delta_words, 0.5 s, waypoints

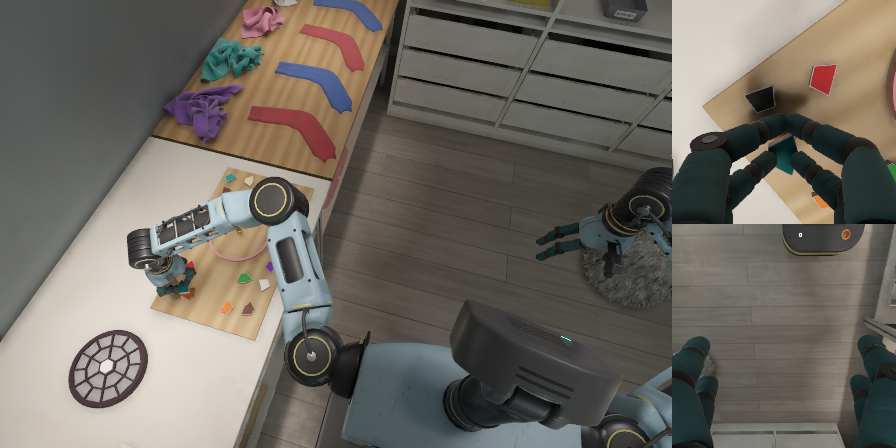R 505 700 338, 0 100 0, -96 0 28, 112, tips 19 -66 131, 19 66 131, -19 66 131, -19 -66 131. L -390 933 372, -6 99 9, 78 -1 63, 0, tips 19 7 128, 19 -4 127, -19 -14 130, -19 13 130. Base. Camera 1791, 2 86 50, 100 -2 0

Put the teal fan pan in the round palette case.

R left 1 tipaway 0 L left 117 down 3 near 125 ccw 21t500489495i500516491m500525487r500475487 B500500500
